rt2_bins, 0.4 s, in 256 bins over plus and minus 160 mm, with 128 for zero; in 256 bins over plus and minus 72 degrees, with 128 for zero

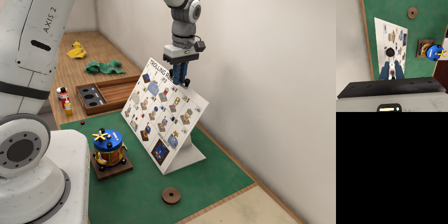R 471 325 1099, 0 0 -100, -93 -36 0, 15. Base. Camera 241 -365 1450, 23 80 -55, 97 -23 7

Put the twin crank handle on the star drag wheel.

0 47 116 116 128 128 135 255 128 128 128
